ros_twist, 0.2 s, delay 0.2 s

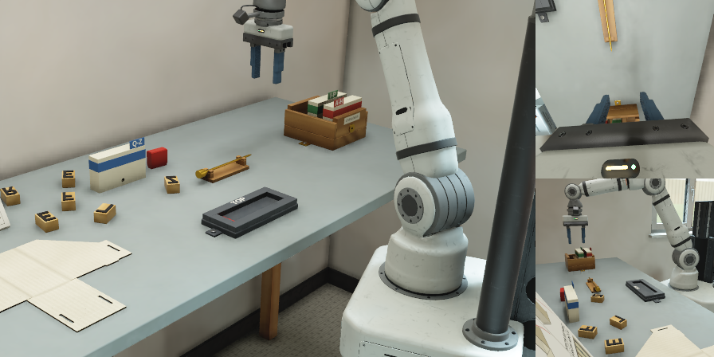R 508 -329 187, 0 0 -100, 94 -34 0, 54. Camera -70 1293 643, 30 -87 -38, -94 -34 4

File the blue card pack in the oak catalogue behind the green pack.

twist: {linear: {x: 0.124, y: 0.194, z: -0.027}, angular: {x: 0.00, y: 0.00, z: 0.00}}
gripper: {position: 0.054}
